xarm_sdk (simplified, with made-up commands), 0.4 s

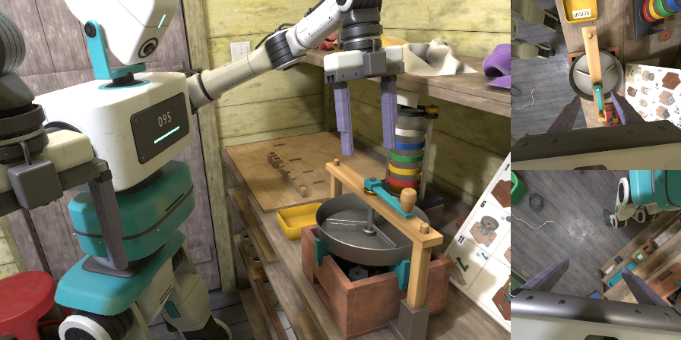R 240 -400 1137, 0 0 -100, 34 94 0, 128. L 547 25 1165, 11 -17 -98, 83 55 0, 74. Base. Camera 557 -632 1403, -30 87 -40, 95 30 -7
right.set_servo_cartesian([240.4, -399.9, 1137.1, 179.9, -0.2, 160.1])
right.set_gripper_position(850)
left.set_servo_cartesian([546.8, 24.9, 1165.4, 179.9, 11.8, 123.5])
left.set_gripper_position(491)
base.move(0.0, 0.0, 0.0)

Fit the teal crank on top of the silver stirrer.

right.set_servo_cartesian([240.2, -399.6, 1137.3, 179.9, -0.2, 160.1])
left.set_servo_cartesian([485.8, 50.8, 1215.3, 180.1, 12.1, 123.6])
left.set_gripper_position(848)
